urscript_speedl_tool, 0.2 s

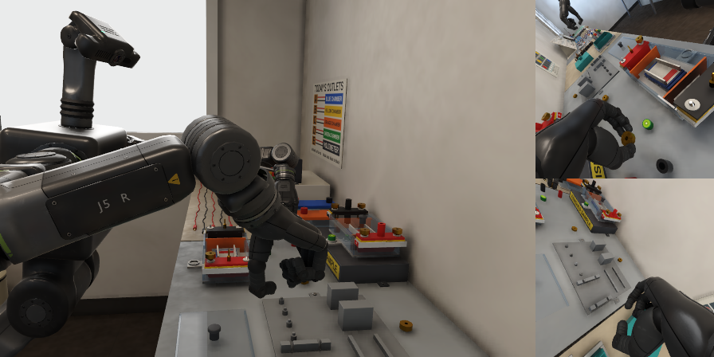R 26 248 483, 0 100 0, 80 0 61, 10, tips 18 29 106, 18 65 108, 6 44 74, -10 40 66, -21 39 60. L 41 367 1128, 1 100 1, 3 -1 100, 16, tips 15 -31 124, 24 -62 124, 6 -63 125, -10 -41 57, -22 -42 52. Base. Camera 442, 0 19 98, 100 -3 0

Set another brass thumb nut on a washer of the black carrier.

speedl(in_tool([-0.001, 0.001, 0.001, 0.00, 0.00, 0.00]), a=5) # right
rq_move(227) # right
set_thumb([0.000, 0.000, 0.000]) # right
set_index([0.000, 0.000, 0.000]) # right
set_middle([0.000, 0.000, 0.000]) # right
set_ring([0.000, 0.000, 0.000]) # right
set_little([0.000, 0.000, 0.000]) # right
speedl(in_tool([0.219, 0.027, -0.096, -0.01, 0.02, -0.33]), a=5) # left
rq_move(251) # left
set_thumb([0.000, 0.000, 0.000]) # left
set_index([0.000, 0.000, 0.000]) # left
set_middle([0.000, 0.000, 0.000]) # left
set_ring([0.000, 0.000, 0.000]) # left
set_little([0.000, 0.000, 0.000]) # left
set_base([0.000, 0.000, 0.00])
